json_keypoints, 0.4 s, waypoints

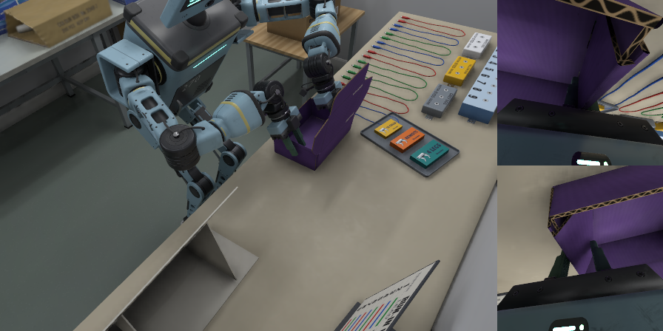R 567 -61 54, 47 6 -88, -2 100 6, 38. L 598 159 28, 47 0 -88, 1 100 0, 9. Base. Camera 1027 -837 913, -46 53 -72, 80 60 -7
{"right": {"points": [510.4, -68.1, 159.7, 567.4, -90.0, 52.4, 566.2, -32.0, 55.7]}, "left": {"points": [541.0, 159.6, 133.2, 598.1, 173.4, 27.6, 597.7, 144.7, 27.5]}, "base": [0.0, 0.0, 0.000]}

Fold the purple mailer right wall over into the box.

{"right": {"points": [517.0, -67.6, 140.4, 572.7, -90.7, 34.6, 573.3, -49.0, 34.1]}, "left": {"points": [541.1, 158.9, 131.1, 598.3, 171.7, 25.6, 598.0, 145.5, 25.5]}}
